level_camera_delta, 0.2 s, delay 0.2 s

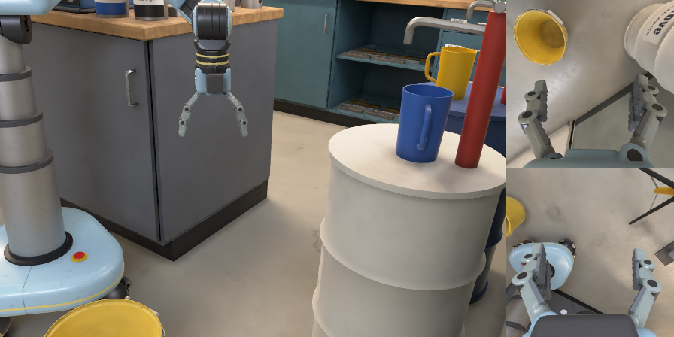R -948 320 667, 0 100 0, -98 0 -18, 104. L -74 350 929, 0 100 0, 98 0 18, 104. Camera 1106, 1 42 91, 100 -3 0

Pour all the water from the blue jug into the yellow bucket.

R499539500500500500500 L499538500
